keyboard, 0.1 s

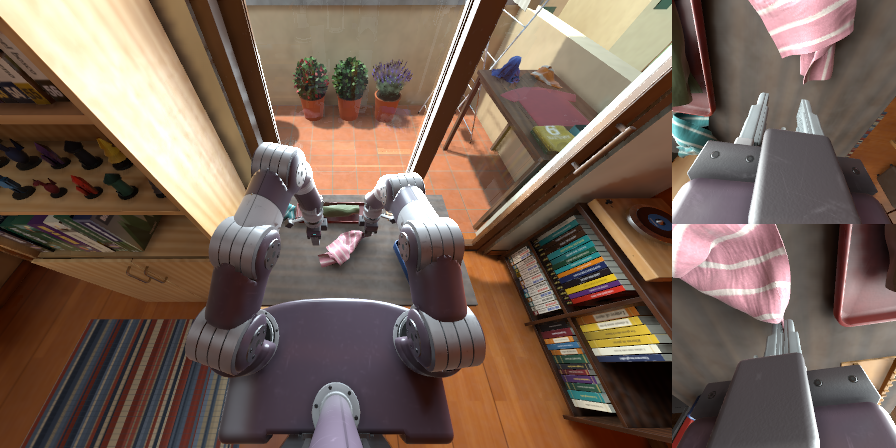R 140 859 499, 0 100 -1, 0 1 100, 3. L -79 784 435, 0 100 1, 0 1 -100, 39. Base. Head 0 57. Camera 893, 0 84 54, 100 0 0

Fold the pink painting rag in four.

L> d1 w1
